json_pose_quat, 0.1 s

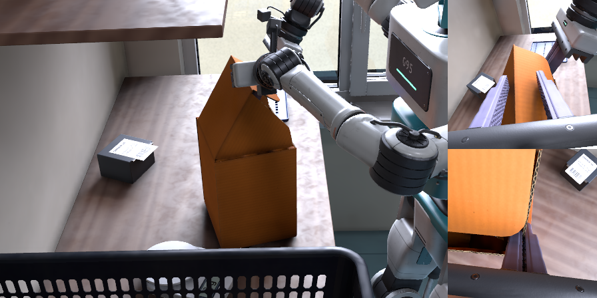R 430 -219 292, 51 3 -86, 3 -100 -2, 2. L 462 -117 403, 9 -88 -46, -100 -7 -6, 47. Base. Camera 693 1160 1045, -11 -84 -54, -98 17 -6
{"right": {"position": [0.430, -0.219, 0.292], "rotation": [0.014, -0.964, -0.011, -0.267], "gripper": 0.002}, "left": {"position": [0.462, -0.117, 0.403], "rotation": [0.335, 0.614, -0.594, 0.396], "gripper": 0.047}, "base": [0.000, 0.000, 0.000]}

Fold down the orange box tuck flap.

{"right": {"rotation": [0.019, -0.964, -0.012, -0.266], "gripper": 0.000}, "left": {"position": [0.471, -0.117, 0.392], "rotation": [0.362, 0.630, -0.579, 0.370]}}
